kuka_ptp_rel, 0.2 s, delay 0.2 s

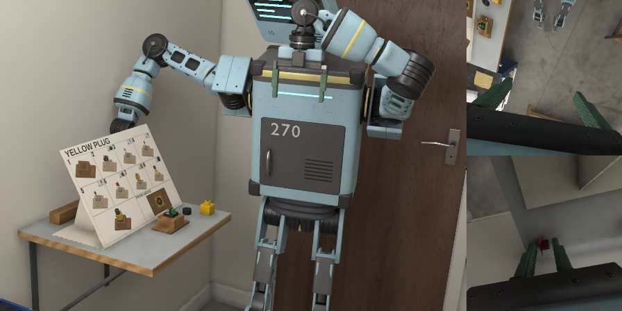R joints 47 119 -99 112 -93 31 -86, 69 -642 28, -1 -9 -100, 99 -14 0, 29. L joints 121 13 -69 88 113 -115 85, 365 27 463, 0 0 -100, 0 100 0, 110. Torso joints 512. Base. Camera 1828 285 714, -92 -27 -27, -29 96 5

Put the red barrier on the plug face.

R: GRIP(10.9)
